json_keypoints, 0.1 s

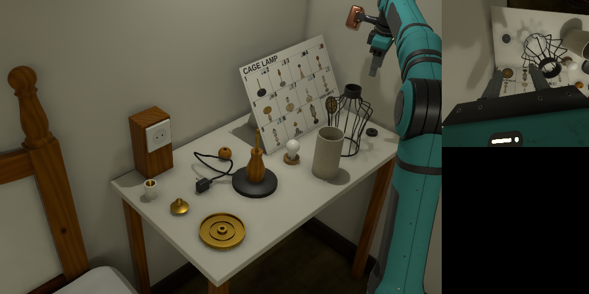R 543 -587 274, 8 -4 -100, -30 95 -6, 55. Camera -117 668 938, 60 -54 -59, -67 -74 1
{"arm": {"points": [533.8, -582.8, 393.2, 554.1, -623.2, 275.8, 531.5, -551.3, 271.4]}}

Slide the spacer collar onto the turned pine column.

{"arm": {"points": [532.6, -632.9, 352.6, 551.9, -667.0, 233.0, 516.9, -600.1, 232.1]}}
